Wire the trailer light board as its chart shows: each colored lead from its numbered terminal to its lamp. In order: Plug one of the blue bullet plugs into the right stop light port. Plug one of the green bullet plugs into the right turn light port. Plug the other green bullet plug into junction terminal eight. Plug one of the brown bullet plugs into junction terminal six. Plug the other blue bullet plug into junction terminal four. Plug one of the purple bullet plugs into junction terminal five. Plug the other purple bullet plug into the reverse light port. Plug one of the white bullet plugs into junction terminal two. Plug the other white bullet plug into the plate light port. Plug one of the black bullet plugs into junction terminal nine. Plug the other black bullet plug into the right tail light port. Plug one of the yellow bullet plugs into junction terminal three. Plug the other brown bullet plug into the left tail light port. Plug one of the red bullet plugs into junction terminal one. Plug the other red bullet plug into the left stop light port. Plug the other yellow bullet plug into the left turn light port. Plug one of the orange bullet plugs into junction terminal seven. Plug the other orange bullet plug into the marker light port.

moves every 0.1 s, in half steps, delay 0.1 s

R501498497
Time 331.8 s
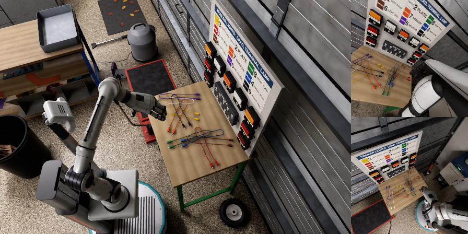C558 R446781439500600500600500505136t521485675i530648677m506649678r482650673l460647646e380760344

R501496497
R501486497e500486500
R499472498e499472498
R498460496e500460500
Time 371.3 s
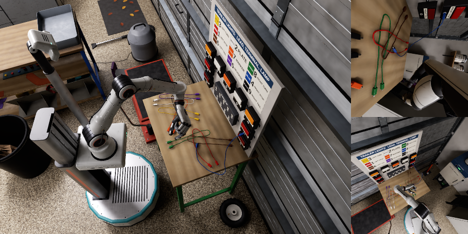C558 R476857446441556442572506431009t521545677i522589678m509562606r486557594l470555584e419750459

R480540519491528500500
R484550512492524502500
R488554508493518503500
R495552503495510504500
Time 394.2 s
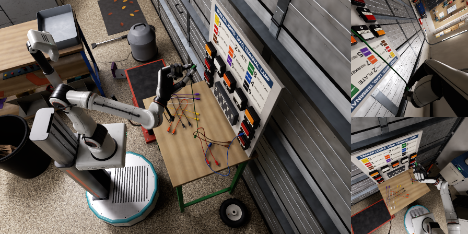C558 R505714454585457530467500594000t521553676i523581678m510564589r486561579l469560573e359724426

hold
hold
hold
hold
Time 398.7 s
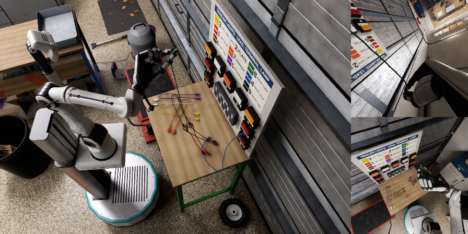C558 R483690454585458530467500594000t522552676i523580678m510564589r486561579l469560573e339728432

R499500498
hold
hold
hold
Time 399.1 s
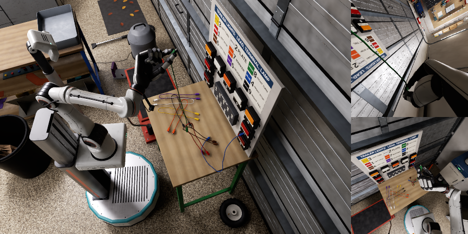C558 R483690454585458530467500594000t522552676i523580678m510564589r486561579l469560573e339728432

hold
hold
R520496510
R540492523
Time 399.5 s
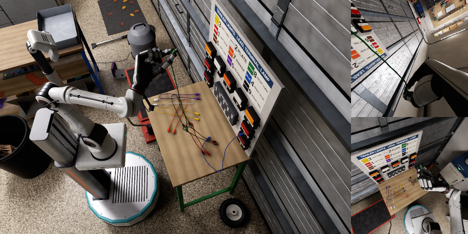C558 R483690454585458530467500594000t522552676i523580678m510564589r486561579l469560573e339728432

R555490531
R559488534
R557488535
R551488531
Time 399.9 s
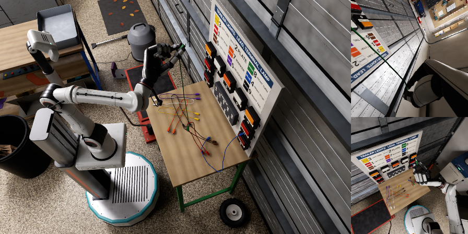C558 R494688461586458530467500594000t522552676i523580678m510564589r486561579l469560573e347725428

R544488527
R540490523
R531492518
R524494513
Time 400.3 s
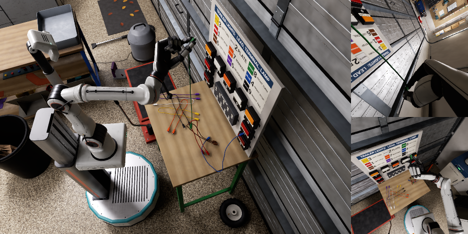C558 R505686467586458530467500594000t522552676i523580678m510564589r486561579l469560573e357724425

R512496507
hold
hold
hold
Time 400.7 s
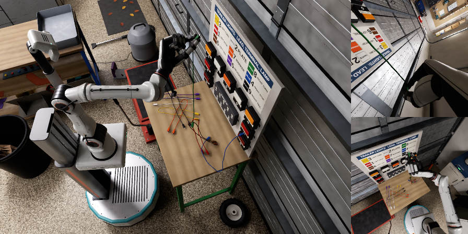C558 R509686470586458530467500594000t522552676i523580678m510564589r486561579l469560573e360723425

hold
hold
R498496496
hold
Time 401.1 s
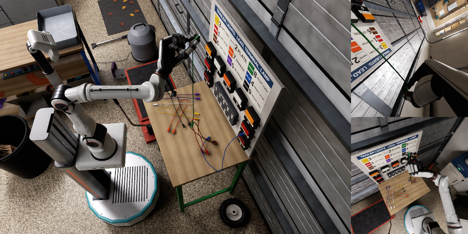C558 R509686469585458530467500594000t522552676i523580678m510564589r486561579l469560573e360723425

hold
hold
hold
hold
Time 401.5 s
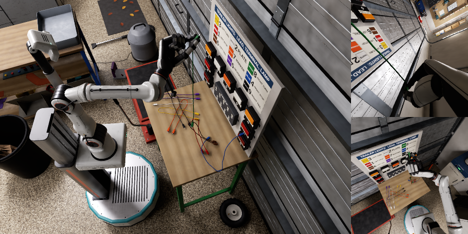C558 R509686469585458530467500594000t522552676i523580678m510564589r486561579l469560573e360723425

hold
hold
hold
hold
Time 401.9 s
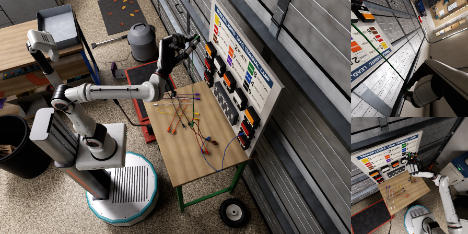C558 R509686469585458530467500594000t522552676i523580678m510564589r486561579l469560573e360723425

hold
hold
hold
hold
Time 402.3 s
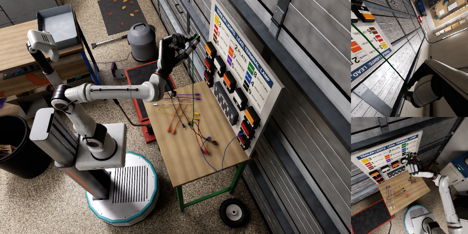C558 R509686469585458530467500594000t522552676i523580678m510564589r486561579l469560573e360723425

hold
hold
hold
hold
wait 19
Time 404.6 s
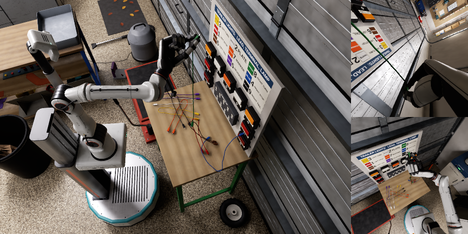C558 R509686469585458530467500594000t523552676i523580678m510564589r486561579l469560573e360723425

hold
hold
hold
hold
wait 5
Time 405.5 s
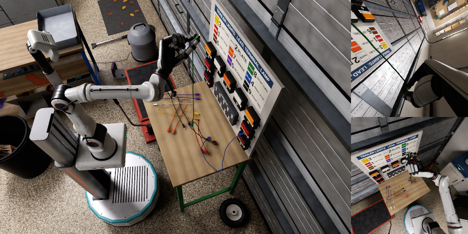C558 R509686469585458530467500594000t523552676i523580678m510564589r486561579l469560573e360723425

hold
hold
Rt503520493
hold
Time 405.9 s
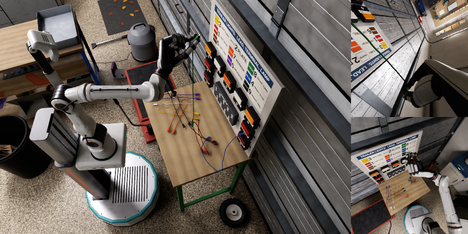C558 R509686469585458530467500594000t523552676i523580678m510564589r486561579l469560573e360723425

hold
hold
hold
hold
hold
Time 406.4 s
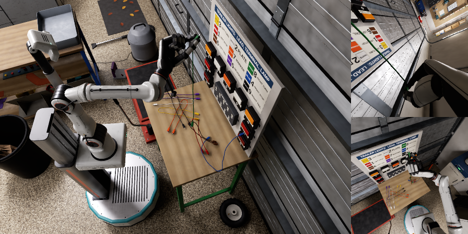C558 R509686469585458530467500594000t522552676i523580678m510564589r486561579l469560573e360723425

hold
hold
hold
hold
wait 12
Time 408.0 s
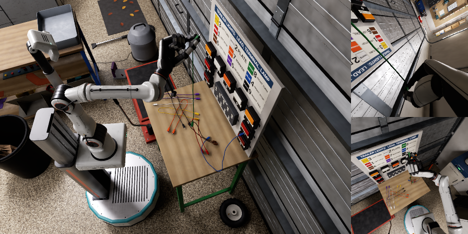C558 R509686469585458530467500594000t522552676i523580678m510564589r486561579l469560573e360723425

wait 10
Rt502520493
hold
hold
hold
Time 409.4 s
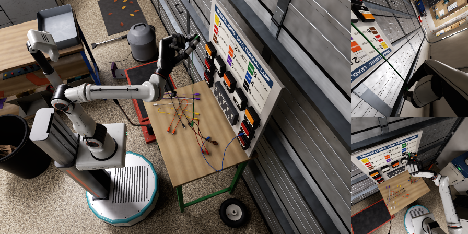C558 R509686469585458530467500594000t522552676i523581678m510564589r486561579l469560573e360723425

hold
hold
hold
hold
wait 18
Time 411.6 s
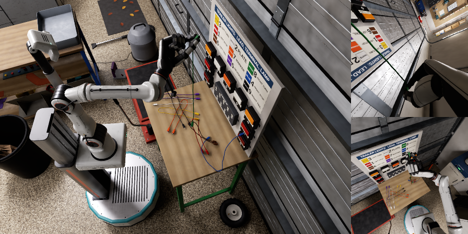C558 R509686469585458530467500594000t522552676i523581678m510564589r486561579l469560573e360723425

hold
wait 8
R489480492
R481460485
R474444479
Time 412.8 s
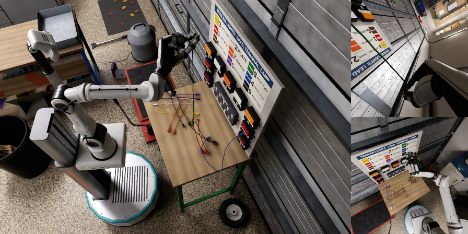C558 R507683468585457530467500594000t522552676i523581678m510564589r486561579l469560573e360723425

R473440477
R475438476
R476444478
R480452481t504520493
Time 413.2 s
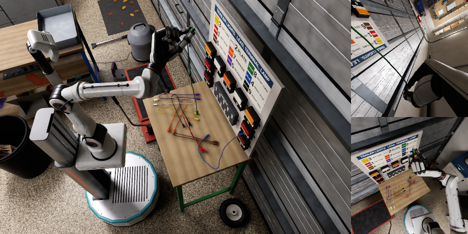C558 R502670464585458530467501594000t521552676i523581678m510564589r486561579l469560573e358724425

R483458484
R487464486
R488472488
R492484493
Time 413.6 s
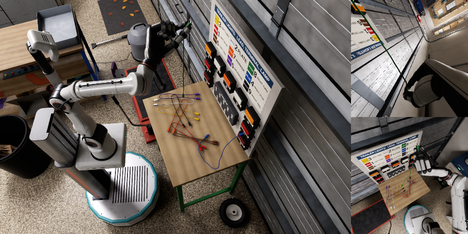C558 R499662461586458530467500594000t522552676i523581678m510564589r486561579l469560573e359724426

hold
hold
hold
hold
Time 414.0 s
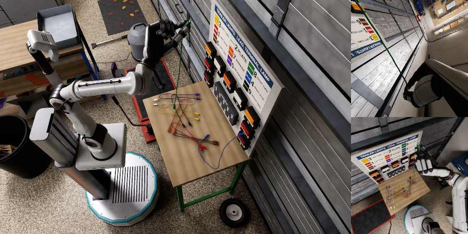C558 R498661460585458530467500594000t522552676i523581678m510564589r486561579l469560573e359724426

hold
hold
hold
hold
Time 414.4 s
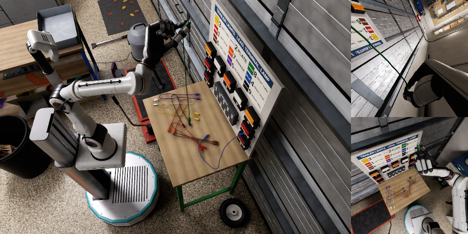C558 R498661460585458530467500594000t522552676i523581678m510564589r486561579l469560573e359724426

hold
hold
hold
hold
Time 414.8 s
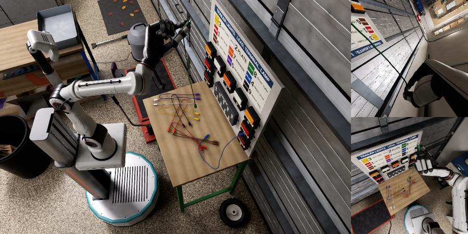C558 R498661460585458530467500594000t522552676i523581678m510564589r486561579l469560573e358724426

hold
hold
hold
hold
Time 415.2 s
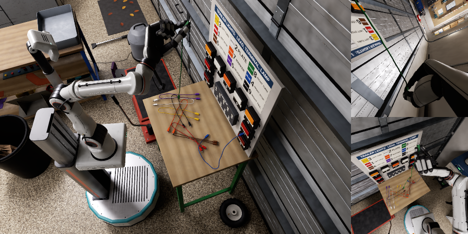C558 R498661460585458530467500594000t522552676i523581678m510564589r486561579l469560573e358724426

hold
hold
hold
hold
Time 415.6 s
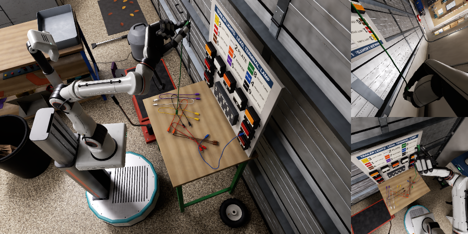C558 R498661460585458530467500594000t522552676i523581678m510564589r486561579l469560573e358724426

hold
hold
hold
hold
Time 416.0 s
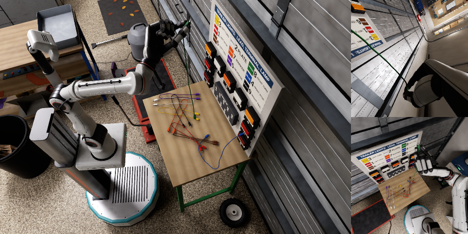C558 R498661460585458530467500594000t522552676i523581678m510564589r486561579l469560573e359724426

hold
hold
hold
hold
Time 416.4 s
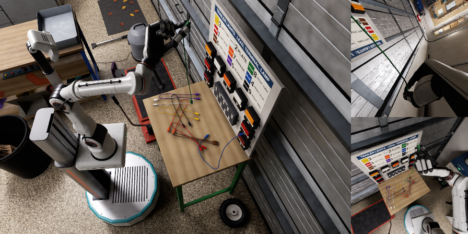C558 R498661460585458530467500594000t522552676i523581678m510564589r486561579l469560573e359724426

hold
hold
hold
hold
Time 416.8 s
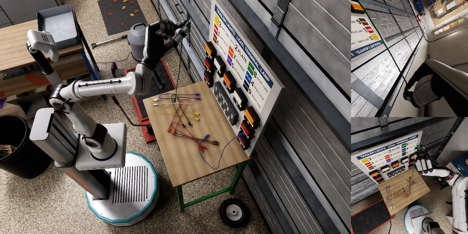C558 R498661460585458530467500594000t522552676i523581678m510564589r486561579l469560573e359724426

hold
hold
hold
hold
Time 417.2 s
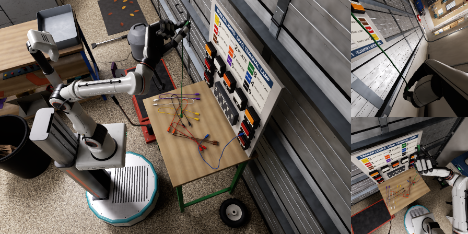C558 R498661460585458530467500594000t522552676i523581678m510564589r486561579l469560573e358724426

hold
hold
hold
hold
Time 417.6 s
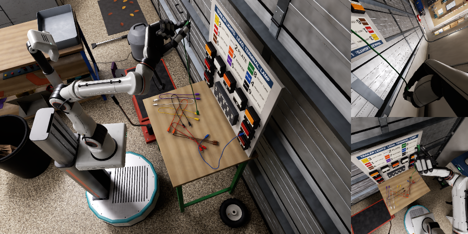C558 R498661460585458530467500594000t522552676i523581678m510564589r486561579l469560573e359724426

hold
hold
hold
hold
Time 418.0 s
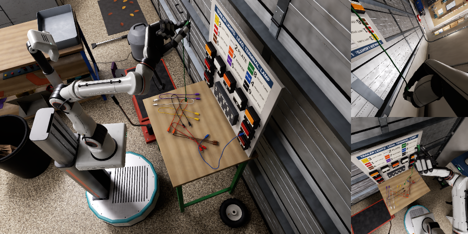C558 R498661460585458530467500594000t522552676i523581678m510564589r486561579l469560573e359724426

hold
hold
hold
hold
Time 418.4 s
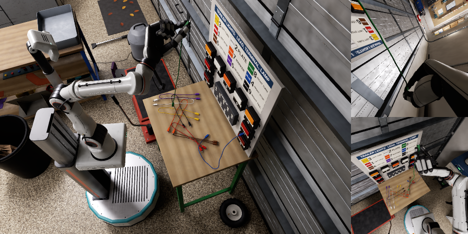C558 R498661460585458530467500594000t522552676i523581678m510564589r486561579l469560573e358724426

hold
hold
Rt505520493
hold
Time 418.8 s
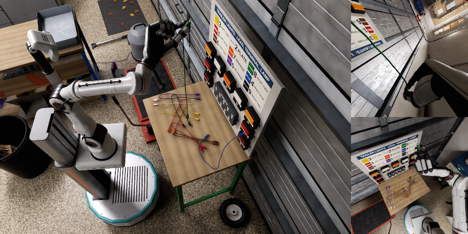C558 R498661460585458530467500594000t522552676i523581678m510564589r486561579l469560573e358724426

hold
hold
hold
hold
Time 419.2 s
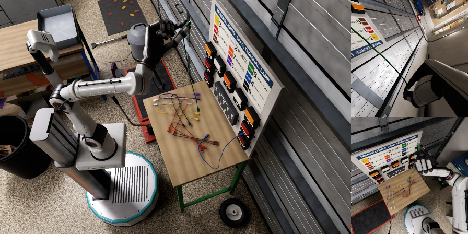C558 R498661460585458530467500594000t523552676i523580678m510564589r486561579l469560573e359724426

hold
hold
hold
hold
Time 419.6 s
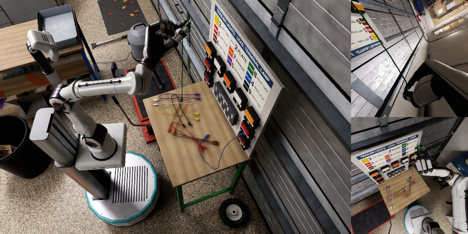C558 R498661460585458530467500594000t523552676i523580678m510564589r486561579l469560573e359724426

hold
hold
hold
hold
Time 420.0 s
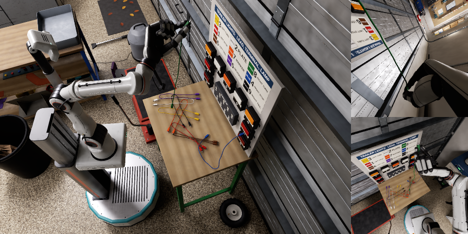C558 R498661460585458530467500594000t523552676i523580678m510564589r486561579l469560573e358724426

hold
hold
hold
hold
